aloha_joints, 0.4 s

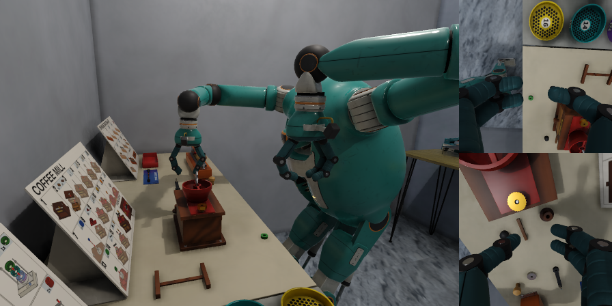R joints 105 48 -76 94 90 -86 84, 518 -80 160, 4 -1 -100, 97 -25 4, 39, tips 0 -28 145, 12 28 146, -12 27 146. L joints 93 112 -61 135 -69 86 48, 327 342 253, 0 0 -100, 100 1 0, 28, tips 0 23 129, 12 -22 130, -12 -22 130. Torso joints 428. Base. Camera 631 816 442, -28 -93 -24, -96 28 2
[1.625, 1.957, -1.057, 2.355, -1.204, 1.508, 0.834, 0.22, 0.000, 0.023, 0.129, 0.012, -0.022, 0.130, -0.012, -0.022, 0.130, 1.825, 0.836, -1.321, 1.646, 1.571, -1.508, 1.459, 0.31, 0.000, -0.028, 0.145, 0.012, 0.028, 0.146, -0.012, 0.027, 0.146, 0.428, 0.000, 0.000, 0.000]

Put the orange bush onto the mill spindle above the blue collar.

[1.625, 1.942, -1.056, 2.346, -1.208, 1.514, 0.841, 0.23, 0.000, 0.023, 0.130, 0.012, -0.023, 0.130, -0.012, -0.022, 0.130, 1.823, 0.833, -1.322, 1.633, 1.573, -1.507, 1.449, 0.30, 0.000, -0.028, 0.145, 0.012, 0.028, 0.146, -0.012, 0.028, 0.146, 0.428, 0.028, -0.013, 0.000]
